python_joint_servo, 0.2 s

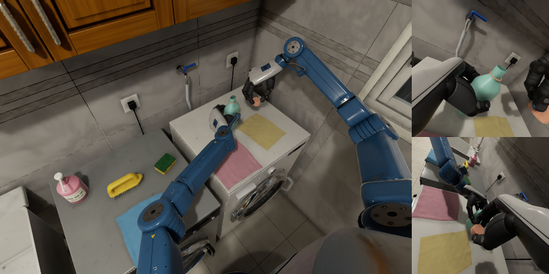R joints 44 61 -22 78 95 -88 -54, 722 -574 227, -1 1 -100, 51 86 0, 29, tips 22 39 177, 34 88 178, 9 91 178, -15 61 79, -31 59 72. L joints 58 -16 -84 54 -8 -36 146, 806 -493 115, 23 -87 -44, -97 -25 0, 55, tips 22 -28 176, 29 -104 178, 6 -105 178, -18 -103 173, -39 -102 155. Torso joints 455. Camera 210 100 949, 51 -36 -78, -59 -81 0
right.servo_j([0.764, 1.070, -0.389, 1.369, 1.657, -1.536, -0.946])
right.gripper.move(0.029)
right.move_thumb(0.022, 0.039, 0.177)
right.move_index(0.034, 0.088, 0.178)
right.move_middle(0.009, 0.091, 0.178)
right.move_ring(-0.015, 0.061, 0.079)
right.move_little(-0.031, 0.059, 0.072)
left.servo_j([1.019, -0.274, -1.465, 0.944, -0.137, -0.632, 2.555])
left.gripper.move(0.055)
left.move_thumb(0.022, -0.028, 0.176)
left.move_index(0.029, -0.104, 0.178)
left.move_middle(0.006, -0.105, 0.178)
left.move_ring(-0.018, -0.103, 0.173)
left.move_little(-0.039, -0.102, 0.155)
torso.move(0.455)

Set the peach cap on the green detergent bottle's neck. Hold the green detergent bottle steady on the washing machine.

right.servo_j([0.894, 0.978, -0.443, 1.306, 1.612, -1.612, -0.960])
right.gripper.move(0.015)
right.move_thumb(0.024, 0.070, 0.167)
right.move_index(0.032, 0.074, 0.174)
right.move_middle(0.008, 0.075, 0.171)
right.move_little(-0.030, 0.059, 0.072)
left.servo_j([1.019, -0.274, -1.466, 0.944, -0.135, -0.632, 2.553])
left.gripper.move(0.041)
left.move_thumb(0.023, -0.059, 0.169)
left.move_index(0.029, -0.087, 0.175)
left.move_middle(0.006, -0.095, 0.176)
left.move_ring(-0.017, -0.100, 0.172)
left.move_little(-0.039, -0.101, 0.155)
